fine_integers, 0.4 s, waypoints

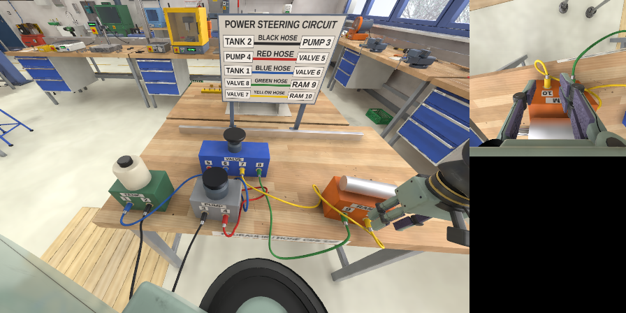R 528 -259 116, 7 1 -100, -13 99 0, 43. Base. Head 22 44. Camera 232 31 500, 67 27 -69, 38 -93 0
52805,-25898,11608,-1995,30696,62,4277,0,0,0,3848,7676

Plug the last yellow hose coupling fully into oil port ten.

48964,-26421,18663,-1901,30539,105,7734,2,1,-1,3843,7676
